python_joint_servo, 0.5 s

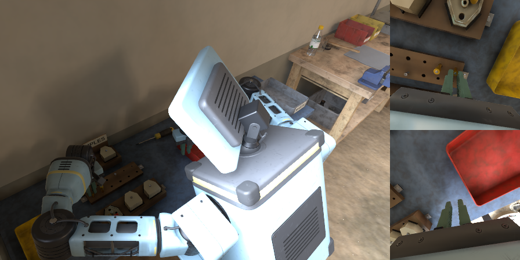R joints 122 21 -90 110 94 -90 107, 421 -35 99, 0 1 -100, -30 -95 0, 15. L joints 128 59 -107 99 -86 81 39, 516 357 49, -1 0 -100, -1 100 0, 10. Torso joints 391. Base. Camera -166 515 973, 52 -52 -68, -66 -75 7
right.servo_j([2.129, 0.366, -1.568, 1.922, 1.643, -1.569, 1.865])
right.gripper.move(0.015)
left.servo_j([2.230, 1.030, -1.872, 1.721, -1.502, 1.408, 0.683])
left.gripper.move(0.010)
torso.move(0.391)
base.move(0.000, 0.000, 0.000)

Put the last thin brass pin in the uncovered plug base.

right.servo_j([2.130, 0.365, -1.568, 1.923, 1.643, -1.570, 1.866])
left.servo_j([2.315, 1.097, -1.817, 1.848, -1.460, 1.524, 0.745])
left.gripper.move(0.000)
